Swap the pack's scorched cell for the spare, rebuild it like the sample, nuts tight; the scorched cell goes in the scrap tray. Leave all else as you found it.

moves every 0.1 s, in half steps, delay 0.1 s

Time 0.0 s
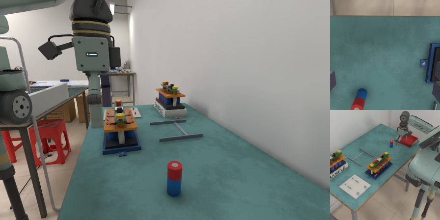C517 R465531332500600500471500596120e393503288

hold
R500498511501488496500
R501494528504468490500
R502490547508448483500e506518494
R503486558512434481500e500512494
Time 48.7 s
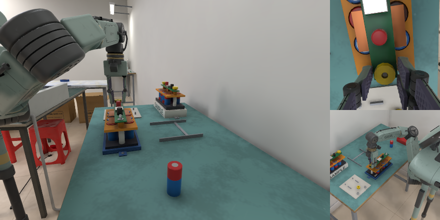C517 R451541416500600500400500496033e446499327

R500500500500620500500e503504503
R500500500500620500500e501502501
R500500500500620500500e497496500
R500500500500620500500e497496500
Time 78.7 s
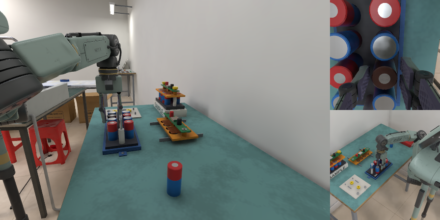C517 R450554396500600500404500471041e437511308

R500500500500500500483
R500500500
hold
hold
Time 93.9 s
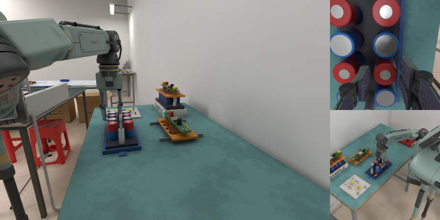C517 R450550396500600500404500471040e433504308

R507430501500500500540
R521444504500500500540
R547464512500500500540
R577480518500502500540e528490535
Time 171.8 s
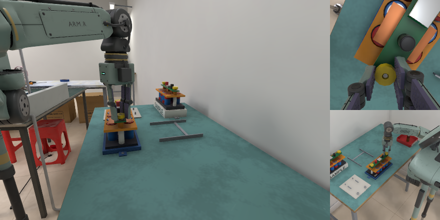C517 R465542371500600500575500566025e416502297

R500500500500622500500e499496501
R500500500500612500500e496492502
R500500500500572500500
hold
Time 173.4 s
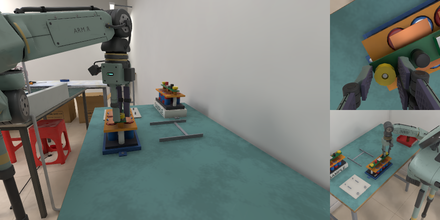C517 R465542371500600500509500600034e420508297

R500500500500388500500e506506500
R500500500500390500500e500498500
R500500500500390500500e494492500
R500500500500388500500e503504500
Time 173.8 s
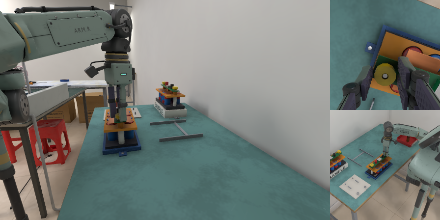C517 R465542371500600500434500575034e421508297

R500500500500388500500e503504500
R500500500500388500500e497496500
R500500500500388500500e497498500
R500500500500388500500e500500500
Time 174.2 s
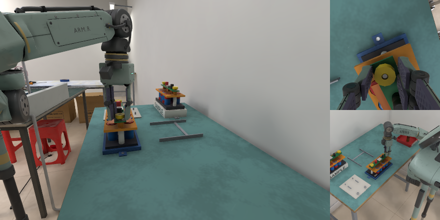C517 R465542371500600500400500503034e420508297

R500500500500388500500e501502499
R500500500500388500500e501502499
R500500500500388500500e500502500
R500500500500388500500e494494500
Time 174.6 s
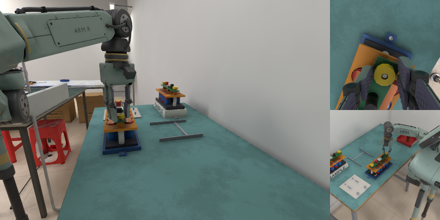C517 R465542371500600500430500429034e421508297

R500500500500388500500e501504499
R500500500500388500500e504506498
R500500500500386500500e500500500
R500500500500402500476e501502501
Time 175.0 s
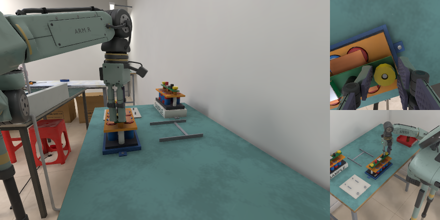C517 R465542371500600500504500400034e421509297

R499500501500482500500
R500500500500564500500e475460503
R500500500500606500500
R501500499500618500500e477466503
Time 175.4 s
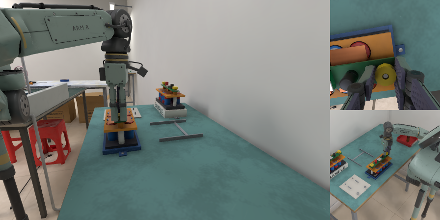C517 R465542371500600500501500400025e419506297

R500500500500614500500e496496499
R499500499500614500500e501504499
R499500499500616500500e499500499
R499500499500616500500e497498500
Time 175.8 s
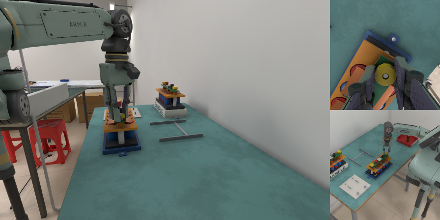C517 R465542371500600500426500432024e416502297

R499500499500616500500e500504500
R499500499500612500500e501506499
R499500499500598500500e500500500
R499500499500582500500e501504499
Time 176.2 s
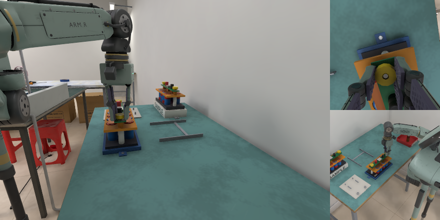C517 R465543371500600500400500507024e416502297

R499500499500572500500e501504499
R497500500500572500500
R497500500500570500500e499498501
R499500501500572500500e500500500
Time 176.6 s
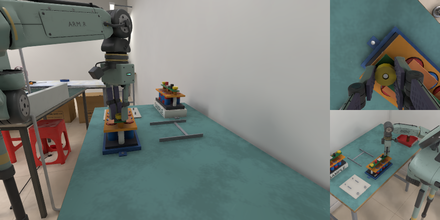C517 R465543371500600500418500558024e416501297

R500500500500572500500e506506500
R499500501500572500500e501500501
R499500501500572500500e506508500
R499500501500570500500
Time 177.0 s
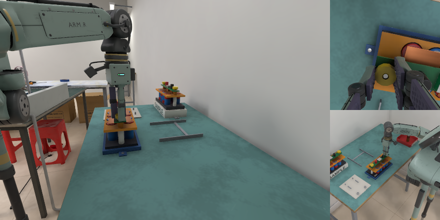C517 R465543371500600500459500591024e416502297

R499500501500570500500e499494501
R499500501500572500500e499496501
R499500501500572500500e504504501
R500500500500486500500e500500500
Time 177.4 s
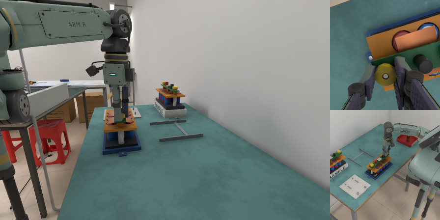C517 R465543371500600500508500600024e416502297

hold
hold
hold
hold
R500500500500524500500e504506498
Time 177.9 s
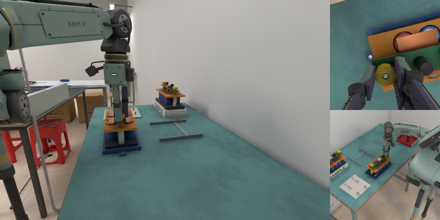C517 R465543371500600500496500600024e416502297

R500500500500550500500e504506498
R500500500500566500500
R500500500500562500500e503504500
R501500501500540500500
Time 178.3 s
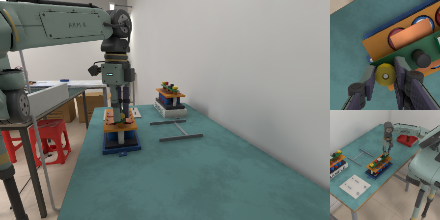C517 R465543371500600500524500597025e416502297

R503500500500516500500
hold
hold
R503500500500520500500
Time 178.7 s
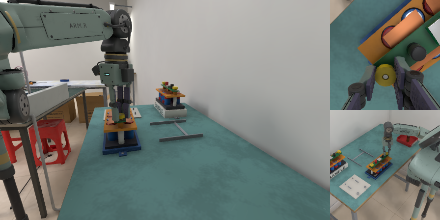C517 R465543371500600500540500591024e417503297

R503500500500538500500
R503500500499546499500e492490500
R503500497499544499500e504508498
R503500497499528499500
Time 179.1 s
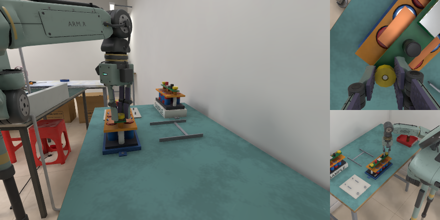C517 R464543371500600500558500581024e416501297

hold
R503500497500506500500
hold
R503500497499506499500
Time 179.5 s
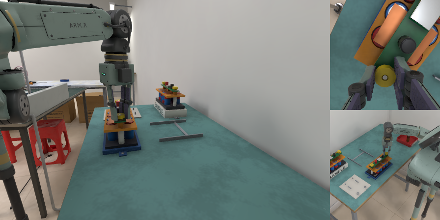C517 R464543371500600500567500574024e417502297

R503500497499516499500
R503500497499526499500
R503500497500522500500
hold
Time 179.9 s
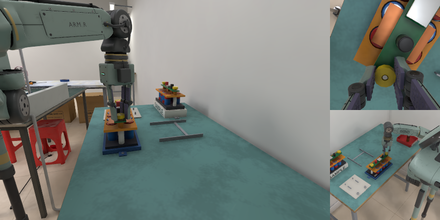C517 R464543371500600500573500569024e416501297

hold
R500500500500500500500
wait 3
R500500500500500500512
hold
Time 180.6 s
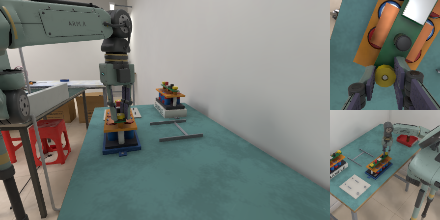C517 R464543371500600500575500566024e416501297

hold
hold
hold
R501488499500504500500e506506500
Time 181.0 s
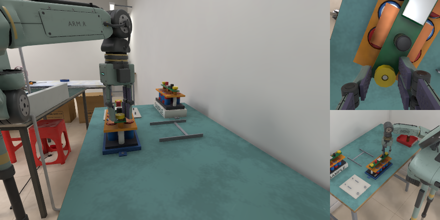C517 R464543371500600500575500566036e416501297

R503474497499504499533e507504501
R501456496
R500442500500500500500e507488510
R500436500e510488513
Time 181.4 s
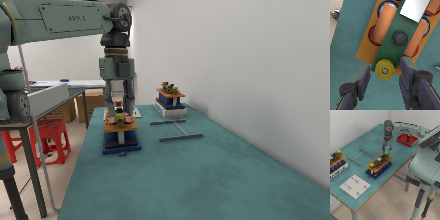C517 R465538370500600500576500565044e417501298

R500440500e517494514
R500452500e516496512
R499466501
R500482500
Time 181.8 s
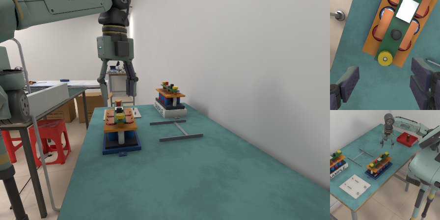C517 R465525371500600500576500565069e419499301

hold
hold
hold
hold
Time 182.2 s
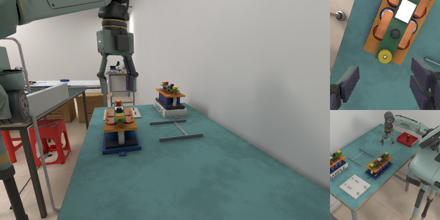C517 R465523371500600500576500565069e420498301

hold
hold
hold
hold
